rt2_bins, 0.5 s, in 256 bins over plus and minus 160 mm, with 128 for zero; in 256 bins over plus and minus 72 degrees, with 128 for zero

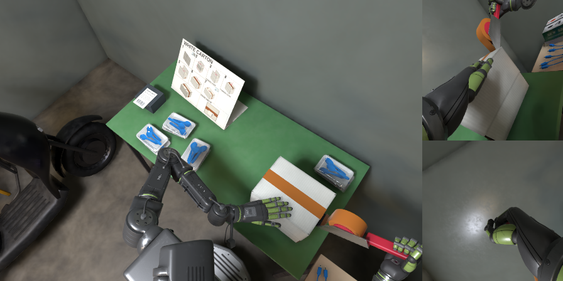R 556 -399 422, 41 41 82, 90 -31 -29, 0, tips 36 65 102, 20 42 65, 5 40 64, -10 36 61, -23 34 59. L 378 -36 171, 35 -28 -89, -68 58 -45, 29, tips 56 -104 74, 26 -143 97, 3 -152 102, -19 -145 98, -40 -125 83. Base. Camera 110 -99 1311, 29 36 -89, 68 -73 -7

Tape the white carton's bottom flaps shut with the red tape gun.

0 128 128 115 128 128 128 255 128 129 127 128 128 128 128 128 128 128 128 128 128 128 128 128 128 128 128 128 128 217 128 128 128 129 127 128 129 127 129 129 128 128 128 128 128 128 128 128
